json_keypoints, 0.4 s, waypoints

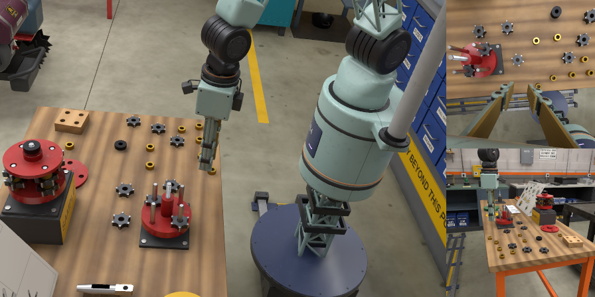R 512 308 119, 0 1 -100, -22 -97 -2, 40. Camera 615 1255 924, -11 -77 -63, -99 4 13
{"arm": {"points": [511.6, 306.4, 238.9, 518.7, 337.5, 119.4, 505.3, 278.9, 118.5]}}

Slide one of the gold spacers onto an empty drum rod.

{"arm": {"points": [486.3, 239.0, 175.5, 489.0, 269.3, 55.6, 483.8, 209.4, 55.5]}}
